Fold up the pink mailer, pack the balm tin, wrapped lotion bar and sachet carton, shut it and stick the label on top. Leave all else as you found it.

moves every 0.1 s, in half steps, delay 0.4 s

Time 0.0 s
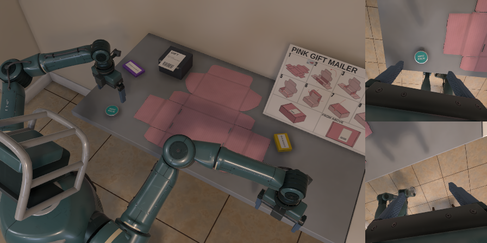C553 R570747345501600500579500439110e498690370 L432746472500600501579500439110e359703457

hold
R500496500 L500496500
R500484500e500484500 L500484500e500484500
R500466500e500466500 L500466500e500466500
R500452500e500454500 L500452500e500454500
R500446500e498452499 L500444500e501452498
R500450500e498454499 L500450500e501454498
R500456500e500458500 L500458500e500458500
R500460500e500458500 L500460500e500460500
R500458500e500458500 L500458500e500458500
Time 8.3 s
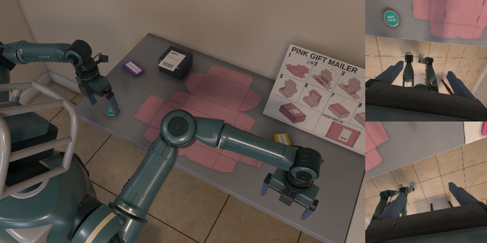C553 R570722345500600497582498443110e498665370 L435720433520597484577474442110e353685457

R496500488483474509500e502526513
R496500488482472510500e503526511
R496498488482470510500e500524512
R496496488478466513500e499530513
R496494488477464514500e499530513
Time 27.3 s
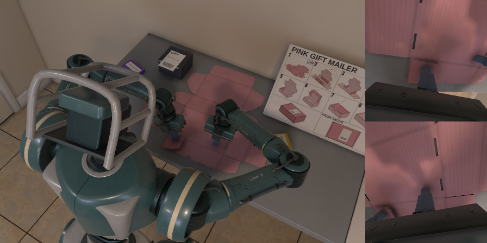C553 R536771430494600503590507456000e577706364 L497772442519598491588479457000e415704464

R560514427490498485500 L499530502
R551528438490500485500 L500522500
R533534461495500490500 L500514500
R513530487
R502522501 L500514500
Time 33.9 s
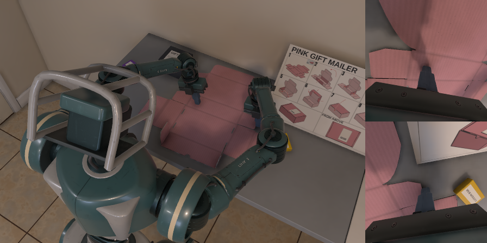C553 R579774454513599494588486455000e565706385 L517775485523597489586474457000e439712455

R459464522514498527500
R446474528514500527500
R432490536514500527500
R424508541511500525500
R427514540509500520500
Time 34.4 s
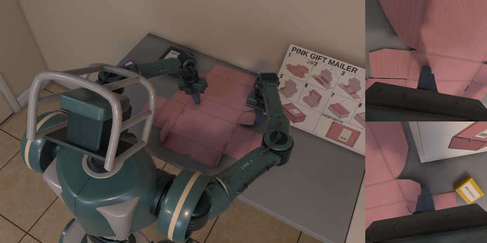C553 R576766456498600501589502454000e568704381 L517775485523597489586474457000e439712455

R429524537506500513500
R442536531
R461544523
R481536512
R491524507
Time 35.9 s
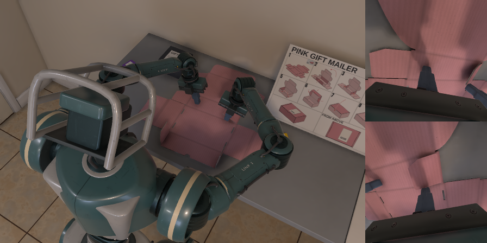C553 R545771457486599508588516455000e568707380 L515774486519598491587479456000e438709456

R500516500e498506503 L425512539513502524500
L436526534512502523500
R500514500 L461534523507500516500
L485530510
L499524502
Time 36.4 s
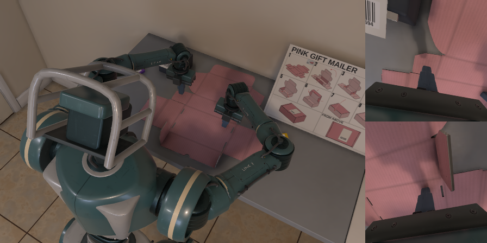C553 R544775455490599506588512455000e568708380 L496769496497600502589504455000e431703459

L502518501
L512510496
L522506490
L525502489
L519496492
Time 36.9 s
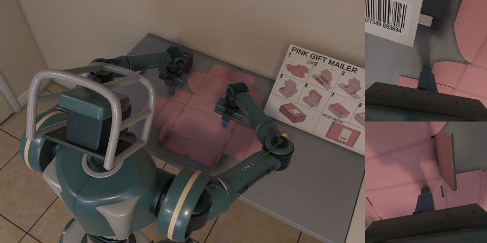C553 R544775455490599506588512455000e568708380 L488776500488599506588514455000e431706459

L516490493
L513484494496500495500
L514478492493502489500
L515474490491502483500
L522466487489500479500
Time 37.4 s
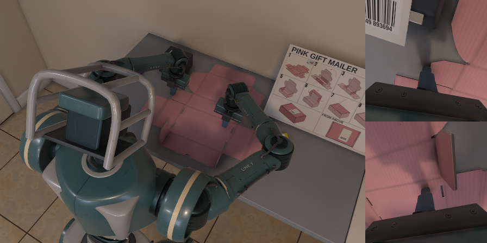C553 R544775455490599506588512454000e568708380 L490775499487599507588515455000e434706458

L528462484487500476500
L541462478486502473500
L554472472486502473500
L569488462486502473500
L580508457485502475500
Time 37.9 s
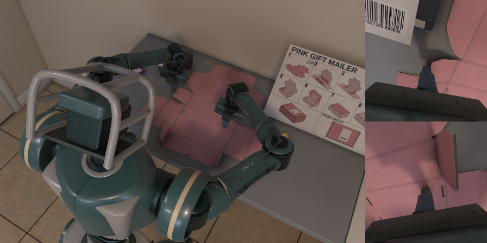C553 R544775455490599506588512454000e568708380 L492769498497600502589503455000e428703461

L576518462488500481500
L574522463494500487500
L561536469497500493500
L543544479
L522538490
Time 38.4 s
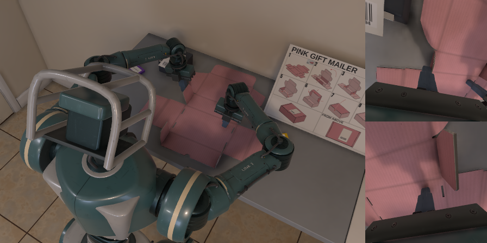C553 R544775455490599506588512454000e568708380 L506764491519598490587479455000e431705459

L511522497
L504514500
L503512502
hold
hold
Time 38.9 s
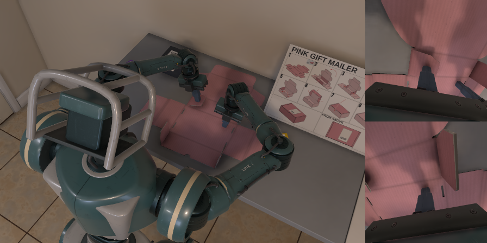C553 R544775455490599506588512454000e568708380 L518773485523597488586474456000e440710455

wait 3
L501504503
hold
L501506503
hold
hold
R500496507499514502500 L491460504501494498500
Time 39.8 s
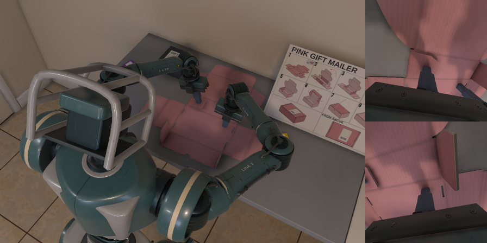C553 R544775455490599506588512454000e568708380 L518774485523597488586474456000e441711454

R503480514501530503500 L480418498501488498500
R506464517502540501500 L478402471502484497500
R508454514502540501500 L484426434502484497500
R510456515502540501500 L497464407502484497500e456466518
R513460517502540501500 L511498392501486498500e488478504
R516462519502540501500 L521518387501486498500
R518464520500540500500 L523524388501484498500
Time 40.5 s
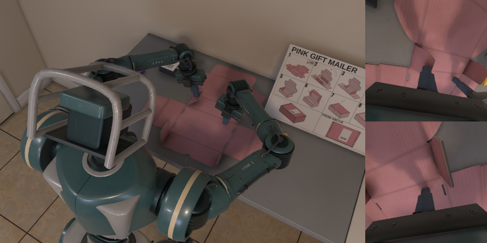C553 R545771457491599508577513437000e568706381 L515759481526596492589473463000e428702461

R519464523501540498500 L524526391502484497500
R519466523501540498500 L524536393502486497500
R524468522502540501500 L526556406501484498500
R524470522502538501500 L526568422501486498500
R528474524502538501500 L516558454501490498500
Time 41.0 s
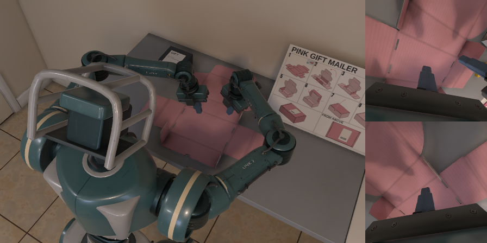C553 R549760462494599512549514414000e567701382 L519760454529596498593472475000e429698460

R530478525503540499500 L506538483
R534486525501540498500 L500522500
R535494523500538500500 L499516502
R539500521502538501500 L501512503
R540508519502540501500 L501516503
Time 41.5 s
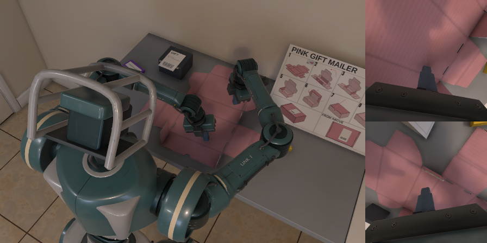C553 R556752468499599516512516402000e565698385 L524774435531595503594470484000e438704457

R536520517501540498500
R527532514501540498500
R516542508502540501500
R505542503502536501500
R502528501500522500500
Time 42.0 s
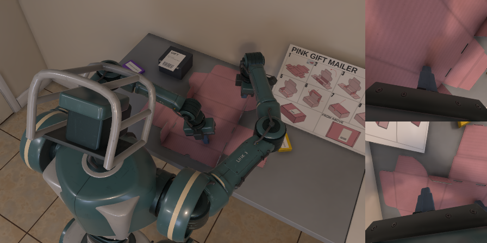C553 R565751473503599516481516403000e560698390 L524775435531595503594470485000e438705456

R500512500500508500500
hold
hold
R501506487
R501510475
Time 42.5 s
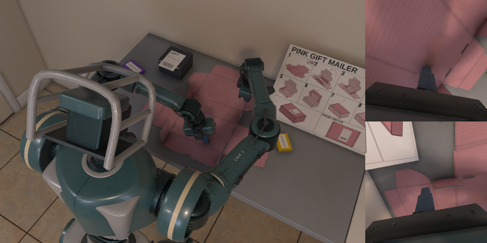C553 R567760474508599515455517413000e559701392 L524775435531595503594470485000e438705456

R499502471497500501500
R494488475495500501500
R486484473491500504500
R484484469490500505500
R481486465490500505500
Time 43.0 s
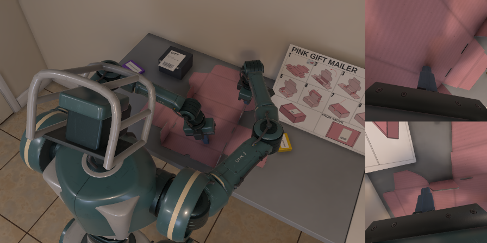C553 R567761471508598516455518413000e563701388 L524775435531595503594470485000e438705457

R481488461491500507500
R480494460
R481498458e521488473
R480504460
R481508461
